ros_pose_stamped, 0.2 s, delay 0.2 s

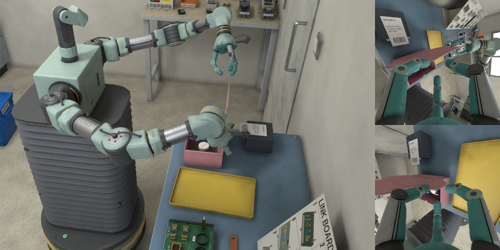R 650 -235 207, 19 58 -79, -49 -64 -59, 38, tips 0 -27 147, 23 14 146, -23 13 146. L 642 61 321, 18 -77 -62, 30 -55 78, 38, tips 0 27 147, 24 -13 146, -23 -14 146. Base. Camera 625 -1232 1055, -8 78 -62, 99 12 3
right_pose: {position: {x: 0.6496, y: -0.2347, z: 0.2070}, orientation: {x: -0.905, y: 0.274, z: -0.007, w: 0.325}}
right_gripper: {position: 0.0379}
right_thumb: {thumb_x: 0.0000, thumb_y: -0.0271, thumb_z: 0.1469}
right_index: {index_x: 0.0232, index_y: 0.0136, index_z: 0.1463}
right_middle: {middle_x: -0.0233, middle_y: 0.0133, middle_z: 0.1461}
left_pose: {position: {x: 0.6417, y: 0.0610, z: 0.3211}, orientation: {x: 0.881, y: 0.177, z: 0.014, w: 0.439}}
left_gripper: {position: 0.0380}
left_thumb: {thumb_x: 0.0000, thumb_y: 0.0269, thumb_z: 0.1465}
left_index: {index_x: 0.0235, index_y: -0.0133, index_z: 0.1464}
left_middle: {middle_x: -0.0234, middle_y: -0.0137, middle_z: 0.1465}
base: {forward: 0.0000, left: 0.0000, turn_left: 0.000}

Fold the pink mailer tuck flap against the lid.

right_pose: {position: {x: 0.6495, y: -0.2348, z: 0.2070}, orientation: {x: -0.905, y: 0.274, z: -0.007, w: 0.325}}
right_gripper: {position: 0.0384}
right_thumb: {thumb_x: 0.0000, thumb_y: -0.0265, thumb_z: 0.1464}
right_index: {index_x: 0.0233, index_y: 0.0140, index_z: 0.1464}
right_middle: {middle_x: -0.0236, middle_y: 0.0133, middle_z: 0.1462}
left_pose: {position: {x: 0.6488, y: 0.0313, z: 0.2943}, orientation: {x: 0.883, y: 0.175, z: 0.019, w: 0.436}}
left_thumb: {thumb_x: 0.0000, thumb_y: 0.0272, thumb_z: 0.1468}
left_index: {index_x: 0.0234, index_y: -0.0130, index_z: 0.1468}
left_middle: {middle_x: -0.0236, middle_y: -0.0139, middle_z: 0.1467}
base: {forward: -0.0002, left: 0.0000, turn_left: 0.000}
